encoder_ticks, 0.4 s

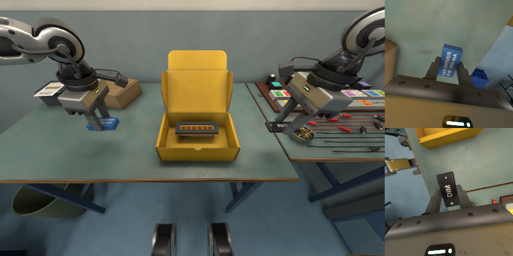R joints 109 70 -97 120 -74 90 -38, 364 -259 124, 0 14 -99, 100 -2 0, 37. L joints 122 54 -118 113 -79 88 -36, 403 267 105, 1 14 -99, -100 -2 -1, 39. Torso joints 303. Base. Head -1 47. Camera 120 -1 375, 68 -1 -73, -2 -100 0
3290,2840,948,3409,1210,3077,1610,37,3436,2667,702,3335,1147,3050,1643,39,303,0,0,2048,2038,2582

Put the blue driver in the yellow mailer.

3291,2840,949,3408,1211,3078,1610,34,3420,2469,778,3362,1230,3022,1839,36,302,0,0,2048,2038,2582
